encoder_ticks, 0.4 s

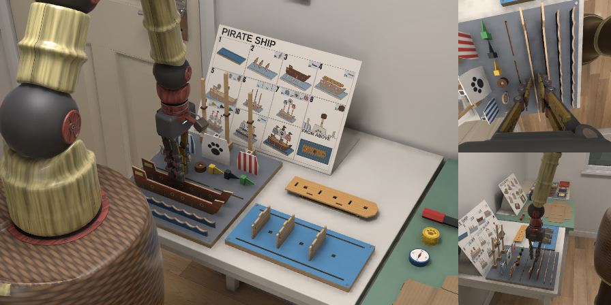R joints -21 36 34 97 -2 12 -72, 493 179 68, 1 -1 -100, -100 -9 0, 17. Torso joints 407. Base. Camera -508 -922 1207, 59 55 -59, 67 -74 -2
1806,2461,2429,3155,2027,2189,1227,17,407,0,0,2048

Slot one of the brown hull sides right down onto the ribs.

1776,2507,2432,3118,2034,2179,1179,17,407,0,0,2048
